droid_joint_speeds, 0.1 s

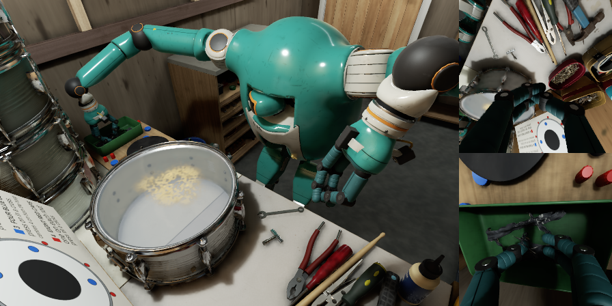R joints 72 96 -71 74 104 -77 -10, 420 -600 792, -17 -1 -99, 98 8 -17, 21, tips 0 -20 145, 12 18 146, -12 19 146. L joints 132 114 -89 131 -69 72 87, 410 290 1028, 31 -26 -91, 74 67 6, 0, tips 0 -1 139, 12 7 141, -12 1 145. Torso joints 404. Base. Camera 718 377 1378, -55 -54 -64, -65 75 -7

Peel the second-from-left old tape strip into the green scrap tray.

[0.07, -0.13, -0.03, -0.19, -0.08, -0.32, -0.04, 0.81, 0.000, -0.017, 0.001, 0.000, 0.020, 0.001, 0.000, 0.018, 0.001, 0.00, 0.00, 0.00, 0.00, 0.00, 0.00, 0.00, 1.00, 0.000, 0.000, 0.000, 0.000, 0.000, 0.000, 0.000, 0.000, 0.000, 0.000, 0.000, 0.000, 0.00]
